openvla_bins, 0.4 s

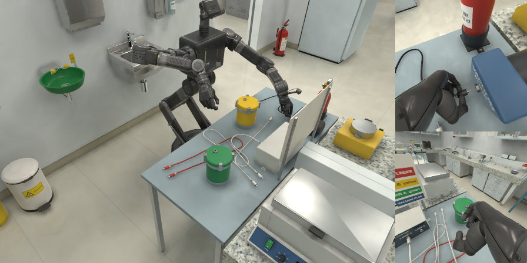R 102 -122 1428, 52 70 49, -14 64 -76, 14, tips 17 26 106, 17 68 108, 6 43 74, -10 40 66, -21 39 59. L 576 -88 1810, 1 99 16, -59 13 -80, 2, tips 19 -34 105, 19 -58 108, 7 -45 62, -10 -43 56, -22 -42 51. Base. Camera 1126, 0 -76 -64

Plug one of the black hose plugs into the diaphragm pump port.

128 128 128 128 128 128 39 128 128 128 128 128 128 128 128 128 128 128 128 128 128 128 134 132 124 127 127 127 0 128 128 128 128 128 128 128 128 128 128 128 128 128 128 128 128 128 128
